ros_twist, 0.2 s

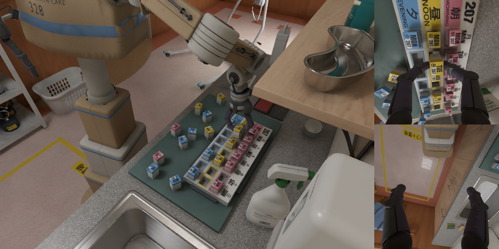R 284 -12 1274, 0 0 -100, 0 100 0, 126, tips 0 -74 146, 0 74 147. L 9 623 994, 3 14 -99, 24 96 14, 21, tips 0 18 145, 0 -19 146. Base. Camera 671 660 1640, -67 -25 -70, -35 94 1

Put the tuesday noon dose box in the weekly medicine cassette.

right_twist: {linear: {x: 0.000, y: 0.000, z: 0.000}, angular: {x: 0.00, y: 0.00, z: 0.00}}
right_gripper: {position: 0.126}
right_thumb: {thumb_x: 0.000, thumb_y: 0.000, thumb_z: 0.000}
right_index: {index_x: 0.000, index_y: 0.000, index_z: 0.000}
left_twist: {linear: {x: -0.002, y: -0.003, z: -0.032}, angular: {x: 0.00, y: 0.00, z: 0.00}}
left_gripper: {position: 0.006}
left_thumb: {thumb_x: 0.000, thumb_y: 0.000, thumb_z: 0.000}
left_index: {index_x: 0.000, index_y: 0.000, index_z: 0.000}
cmd_vel: {linear: {x: 0.000, y: 0.000}, angular: {z: 0.00}}
